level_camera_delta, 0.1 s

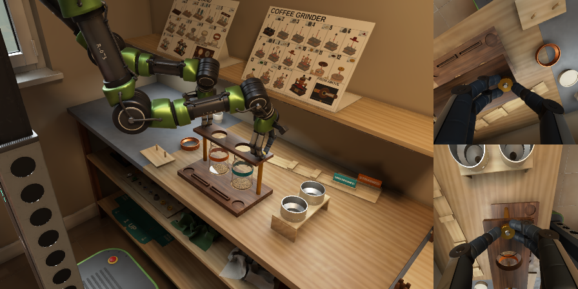R 157 603 944, -1 100 -1, -70 -1 -71, 15, tips 0 -15 144, 12 14 146, -12 19 146. L -41 602 1157, 0 100 0, -20 0 98, 14, tips 0 18 144, 12 -16 146, -12 -11 145. Base. Camera 1623, 0 52 85, 100 0 0

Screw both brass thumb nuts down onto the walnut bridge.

R498499500500542499486t500520491i500485494m500485495 L499499500500500500486t500482493i500524489m500509496 B500500500
